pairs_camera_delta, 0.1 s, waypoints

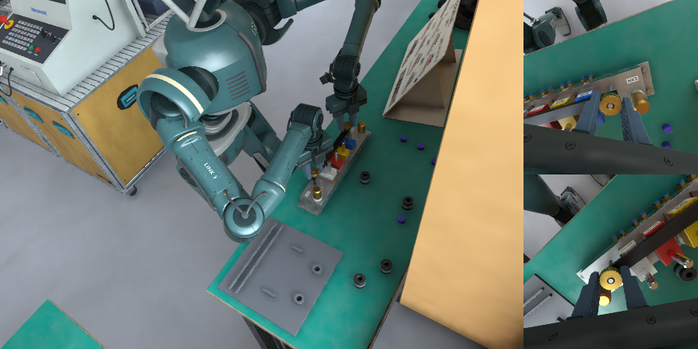R 147 -9 1114, 17 62 76, 86 -48 19, 29. L 260 -153 1205, 17 62 76, 90 -42 14, 29. Base. Camera 961, -17 -62 -76

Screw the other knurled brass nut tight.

R: position x=+1 y=+0 z=-1 rotation rx=+4.4 ry=+15.9 rz=+19.5 grip=+8 | L: position x=+0 y=+0 z=-1 rotation rx=+8.2 ry=+27.5 rz=+33.4 grip=-10 | base forward=+0 left=-1 turn_left=+0.0
